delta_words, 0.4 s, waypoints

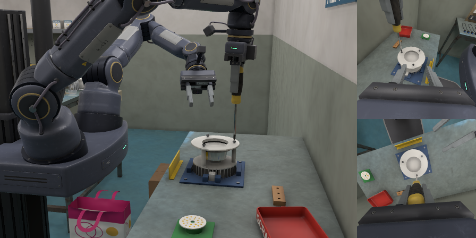R 154 166 1023, -4 100 2, 37 0 93, 29. L 69 232 1150, 7 57 -82, -100 0 -9, 52. Base. Camera 415, 0 24 97, 100 0 0

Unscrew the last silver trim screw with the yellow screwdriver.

R away 2 cw 57 close 29 L right 0 B500500500
